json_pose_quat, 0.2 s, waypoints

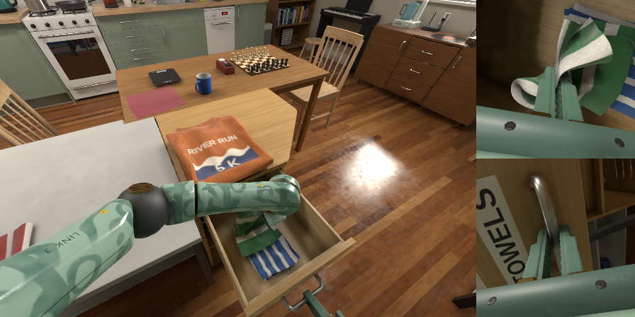R 279 -195 634, 84 41 -36, -31 -17 -93, 12. L 501 -66 715, 32 17 -93, -82 -43 -37, 4. Base. Head 0 46. Camera 185 0 1285, 70 0 -72, 0 -100 0
{"right": {"position": [0.279, -0.195, 0.634], "rotation": [0.481, -0.702, 0.430, -0.302], "gripper": 0.012}, "left": {"position": [0.501, -0.066, 0.715], "rotation": [0.161, -0.840, 0.509, -0.096], "gripper": 0.004}, "base": [0.000, 0.000, 0.000], "head": [0.000, 0.800]}

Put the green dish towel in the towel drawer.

{"right": {"position": [0.281, -0.194, 0.635], "rotation": [0.482, -0.700, 0.430, -0.303], "gripper": 0.006}, "left": {"position": [0.512, -0.060, 0.700], "rotation": [0.155, -0.841, 0.509, -0.094], "gripper": 0.006}}
